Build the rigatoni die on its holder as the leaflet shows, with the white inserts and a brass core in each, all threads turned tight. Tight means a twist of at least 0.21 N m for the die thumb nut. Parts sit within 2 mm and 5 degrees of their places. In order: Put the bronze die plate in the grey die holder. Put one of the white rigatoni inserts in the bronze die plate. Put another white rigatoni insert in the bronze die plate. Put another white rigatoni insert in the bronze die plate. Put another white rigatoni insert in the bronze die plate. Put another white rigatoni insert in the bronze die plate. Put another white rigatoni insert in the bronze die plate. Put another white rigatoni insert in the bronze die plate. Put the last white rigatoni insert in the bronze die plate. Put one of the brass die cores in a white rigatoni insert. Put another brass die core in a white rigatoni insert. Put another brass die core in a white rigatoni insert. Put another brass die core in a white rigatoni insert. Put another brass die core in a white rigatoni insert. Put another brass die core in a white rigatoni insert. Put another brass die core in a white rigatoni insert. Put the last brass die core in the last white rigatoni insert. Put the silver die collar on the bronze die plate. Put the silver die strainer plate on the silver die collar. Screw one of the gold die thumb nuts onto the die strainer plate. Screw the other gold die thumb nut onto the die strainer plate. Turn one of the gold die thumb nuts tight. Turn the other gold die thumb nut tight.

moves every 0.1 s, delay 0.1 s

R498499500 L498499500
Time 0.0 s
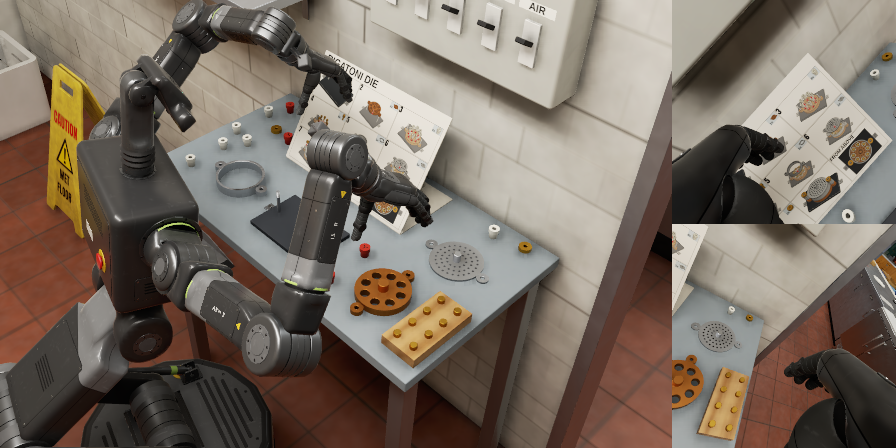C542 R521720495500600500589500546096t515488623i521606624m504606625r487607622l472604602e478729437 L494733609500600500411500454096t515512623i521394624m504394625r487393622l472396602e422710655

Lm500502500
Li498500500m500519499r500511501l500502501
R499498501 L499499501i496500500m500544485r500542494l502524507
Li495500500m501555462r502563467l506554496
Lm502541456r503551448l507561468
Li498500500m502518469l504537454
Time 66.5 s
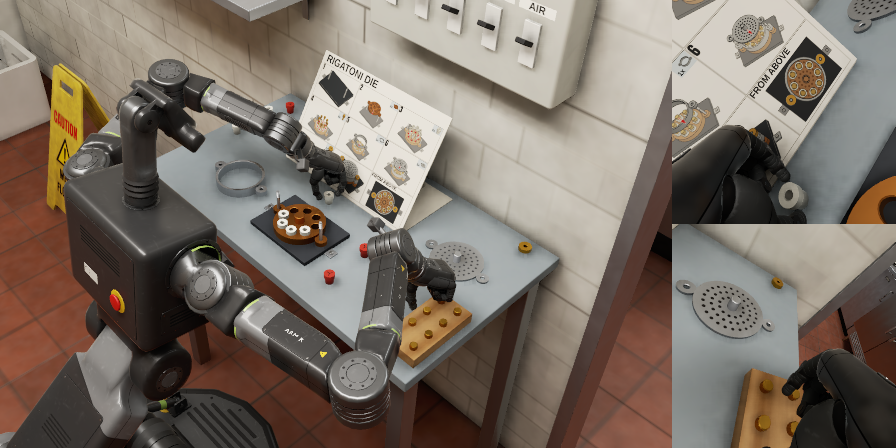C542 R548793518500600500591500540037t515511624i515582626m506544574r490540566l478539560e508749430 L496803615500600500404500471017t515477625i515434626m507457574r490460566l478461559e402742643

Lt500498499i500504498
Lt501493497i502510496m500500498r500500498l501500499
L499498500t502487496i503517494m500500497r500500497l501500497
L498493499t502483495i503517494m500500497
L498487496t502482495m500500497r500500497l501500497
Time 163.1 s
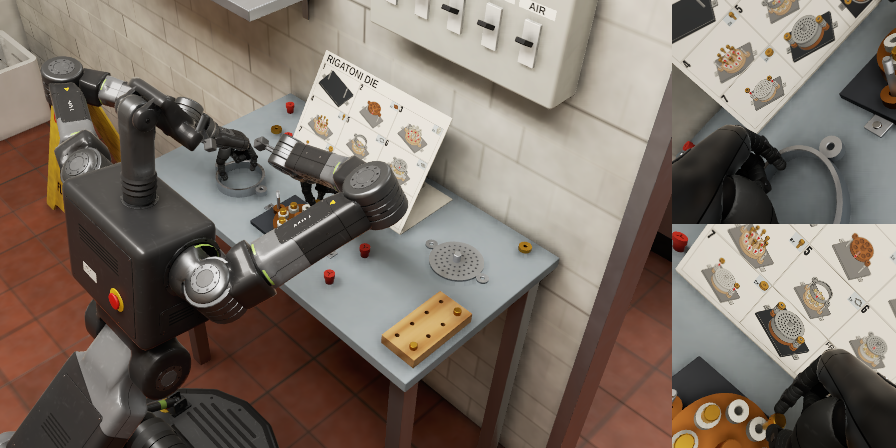C542 R489789594500600500564500577005t515532624i516558626m507545563r490543556l478542551e517718512 L439799633503600501412503453040t515491625i516416626m507456574r490460566l479461559e340740642

R498502498501500499500
R499503498501500499500
R499504498502500499500
R500505498
R500505498
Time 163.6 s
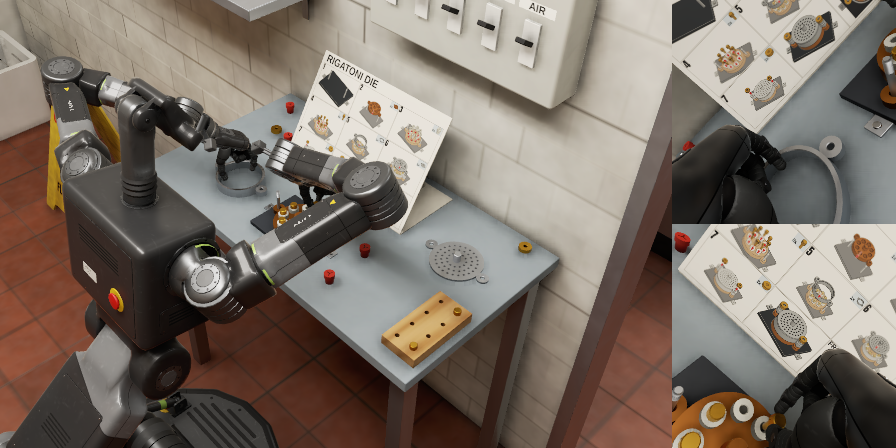C542 R488791594501600502563498577005t515532624i516558626m507545563r490543556l478542551e517719513 L439799633503600501412503453040t515491625i516416626m507456574r490460566l479461559e340740642

R500505499
R500505499
R500505499
R500505498
R500505498e499500502
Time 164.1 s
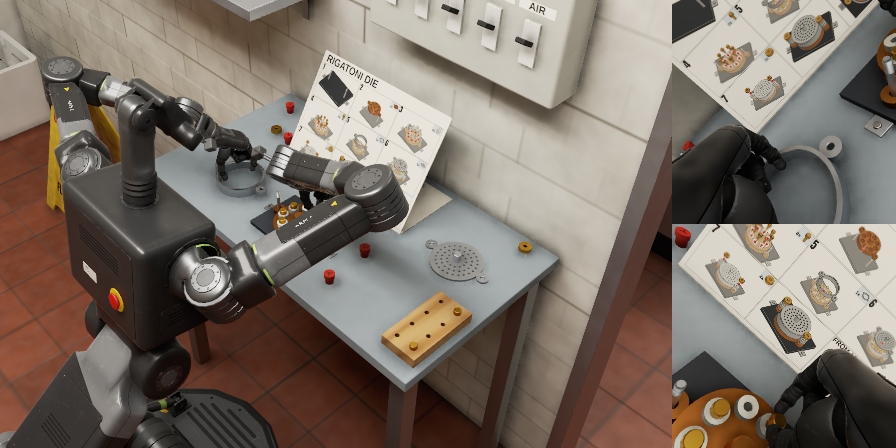C542 R488794594501600503564497577005t515532624i516558626m507545563r490543556l478542551e518721513 L439799633503600501412503453040t515491625i516416626m507456574r490460566l479461559e340740642

R500505499
R500503499
hold
hold
hold
Rt500506499
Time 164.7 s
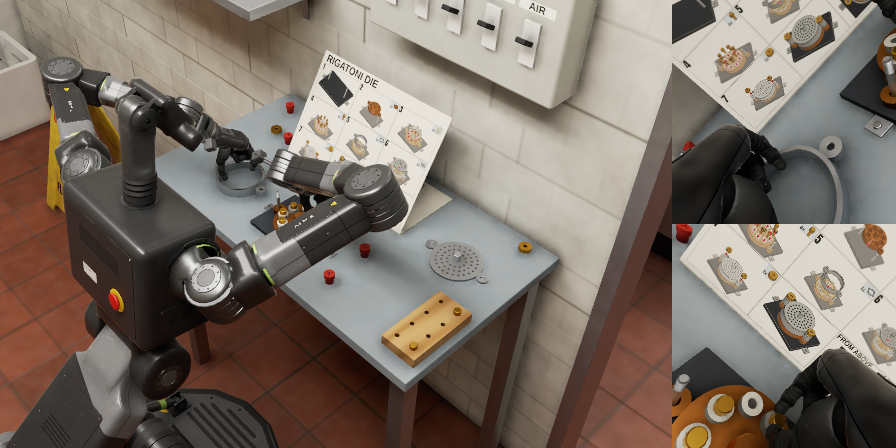C542 R488796594501600503564497577005t515532624i516557626m507545563r490543556l478542551e518722514 L439799633503600501412503453040t515491625i516416626m507456574r490460566l479461559e340740642

R500500499t500503499i500497499
R500501499t500500499i500501500
Rt500499500
Rt500498500i500502500
R500492498t500498500i500502500
R500484498t500497500i499504500
R501478497t500491500i499511500m500500503r500500503l500500502
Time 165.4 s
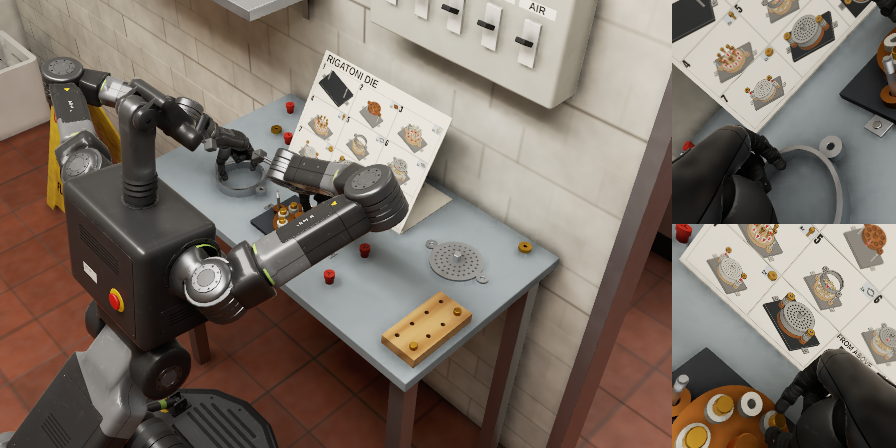C542 R488795594501600503564497577008t515529624i516560626m507545563r490543556l478542551e518722514 L439799633503600501412503453040t515491625i516416626m507456574r490460566l479461559e340740642

R503478495t500486501i499516500m500499506r500497506l500499504
R507480492t500483501i500518500m500499504r500499504l501498506
R512484488t500488500i500513500m500499506r500498506l500499503e503491480
R517487483t500495500m500499505r500499505l500500502
R520489479500501500500m500499505r500499503l500500502
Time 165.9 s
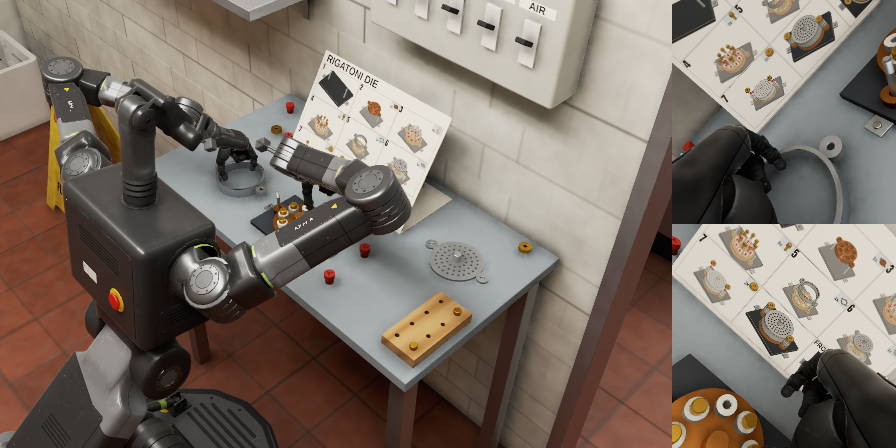C542 R492786590501600503564497577036t515511624i515581626m507544570r490541563l478540556e518717507 L439799633503600501412503453040t515491625i516416626m507456574r490460566l479461559e340740642

R525492474500502500500r500500502
R529494471500502500500
R533496467500503500500l501500501e507506455
R536497463499503500500e505508451
R538498461499503500500l500499501e503512448
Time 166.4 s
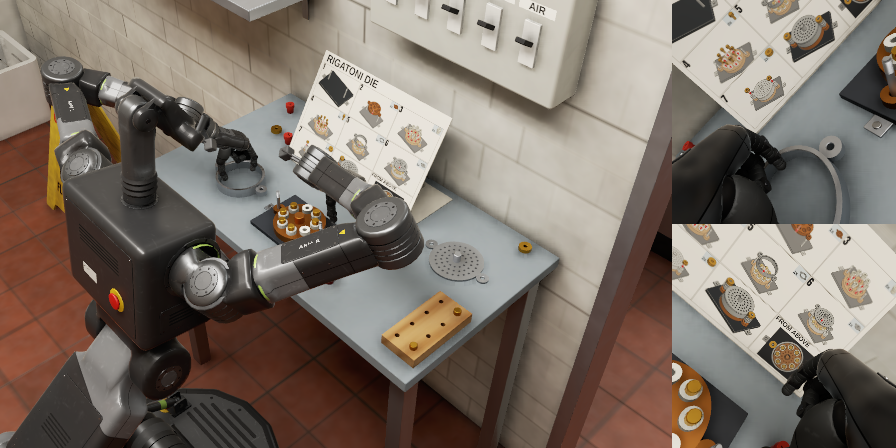C542 R507783576501600503567497575036t515511625i515582626m507543574r490540566l479540558e522718487 L439799633503600501412503453040t515491625i516416626m507456574r490460566l479461559e340740642

R540499460500504501500l500499501e500517448
R540500460499504501500e497518451
R540499460499504500500e494518452
R539499461499504500500
R539499461499504500500
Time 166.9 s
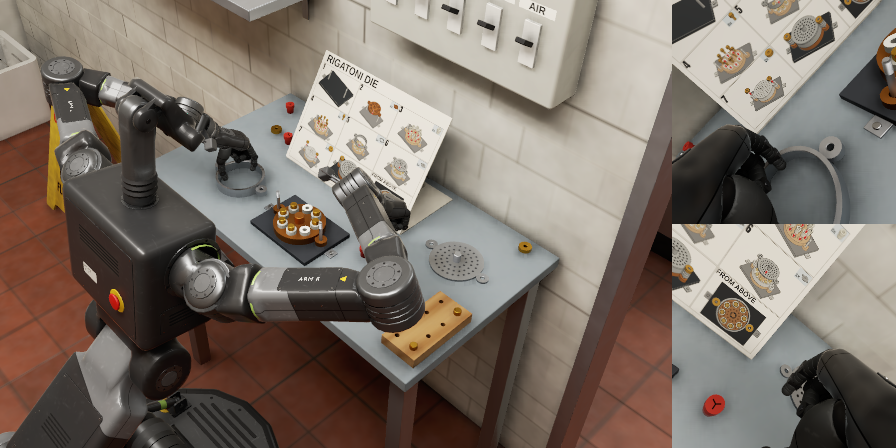C542 R527783555500600502571499570036t515511625i515582626m507543574r490540566l478539559e521727460 L439799633503600501412503453040t515491625i516416626m507456574r490460566l479461559e340740642

R539499460499504500500
R539499461500504500500
R538500461500504500500
R536501463499504500500
R533502467
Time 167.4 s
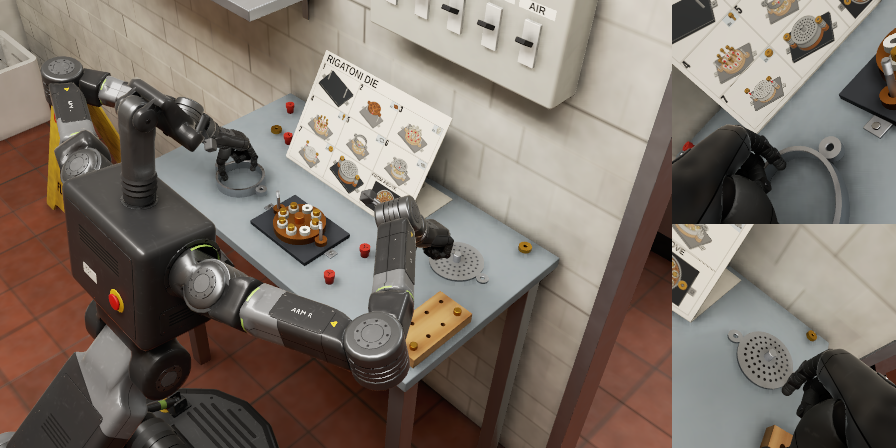C542 R547783534500600501576499565036t515511625i515582626m507543574r490540566l478539559e515739441 L439799633503600501412503453040t515491625i516416626m507456574r490460566l479461559e340740642

R529503471499502499500
R524506476
R520508480500502500500
R516511484
R512513487
